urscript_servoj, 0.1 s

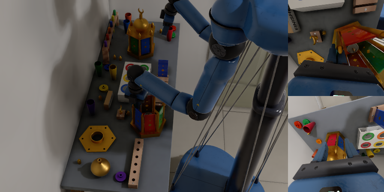R joints 23 4 112 0 -102 -36, 467 -379 213, 23 -9 -97, -21 97 -14, 54. L joints -17 3 94 0 -97 105, 441 107 100, 0 0 -100, -100 3 0, 8. Torso joints 815. Base. Camera -1 1154 1404, 24 -63 -73, -93 -36 0
servoj([0.3993, 0.0769, 1.9579, 0.0008, -1.7883, -0.6323]) # right
rq_move(108) # right
servoj([-0.2925, 0.0550, 1.6443, -0.0023, -1.6980, 1.8281]) # left
rq_move(234) # left
set_torso([0.815])
set_base([0.000, 0.000, 0.0000])

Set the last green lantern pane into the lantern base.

servoj([-0.2927, 0.0546, 1.6447, -0.0030, -1.6963, 1.8283]) # left
rq_move(199) # left
set_base([0.000, 0.000, 0.0001])
